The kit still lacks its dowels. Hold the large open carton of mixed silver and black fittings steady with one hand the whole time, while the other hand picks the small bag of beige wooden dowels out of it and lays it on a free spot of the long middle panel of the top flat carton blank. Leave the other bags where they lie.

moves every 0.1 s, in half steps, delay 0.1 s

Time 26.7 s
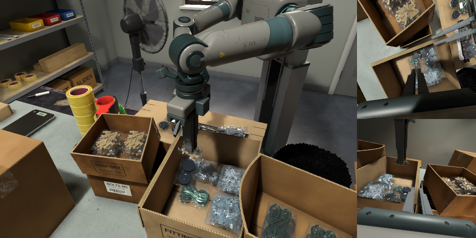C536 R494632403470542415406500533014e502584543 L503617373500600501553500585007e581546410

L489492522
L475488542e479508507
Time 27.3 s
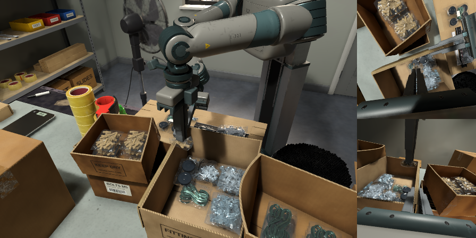C536 R494632403470542415406500533014e502584543 L494614385500600500553500585004e576545413

L425478621e435486543
L427484622500496500500e434484547
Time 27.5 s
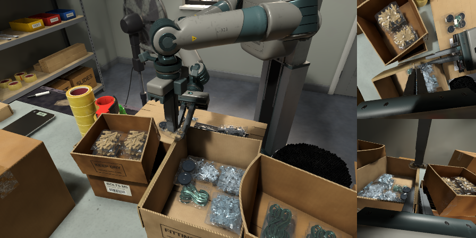C536 R494632403470542415406500533014e502584543 L488612395500600500552500586004e571544416

L432490626500496500500e435486547
L436496629500496500500e437490546
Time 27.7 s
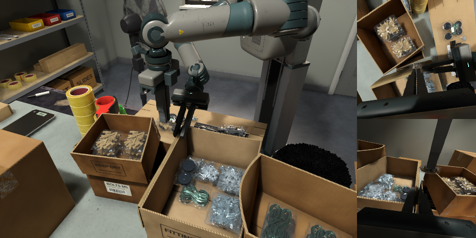C536 R494632403470542415406500533014e502584543 L482612404500600500551500586004e566542419

L440504631502496500500e442494548
L445510634502496502500
